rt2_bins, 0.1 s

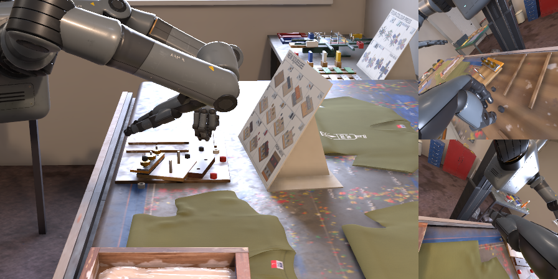R 321 -350 191, -2 4 -100, -50 86 5, 28, tips 58 103 74, 33 143 96, 6 153 101, -22 145 97. L 581 108 58, 0 0 -100, 75 66 0, 16, tips 17 -30 123, 25 -64 124, 6 -62 124, -13 -41 66. Base. Camera -85 -1615 657, 35 88 -32, 93 -37 0

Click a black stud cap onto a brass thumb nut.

0 128 128 128 128 128 128 179 128 128 128 128 128 128 128 128 128 128 128 128 128 128 128 128 128 128 206 128 131 129 128 127 129 128 126 128 128 128 130 128 128 128
